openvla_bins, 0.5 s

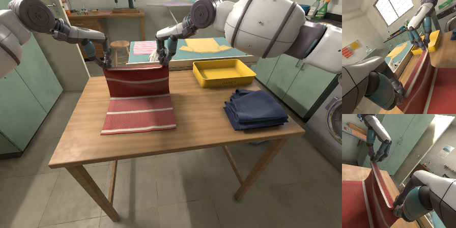R -31 -233 671, -18 63 75, -78 -56 28, 0, tips 21 47 154, 31 63 155, 4 59 153. L -269 -210 642, 13 59 79, -57 70 -43, 0, tips 18 -44 153, 30 -61 154, 7 -63 155. Base. Head -10 42. Camera 464, 0 -74 -67

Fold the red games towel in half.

131 163 109 134 123 135 0 128 128 128 128 128 128 128 128 128 131 161 111 137 133 126 0 128 128 128 128 128 128 128 128 128 128 128 128 128 128
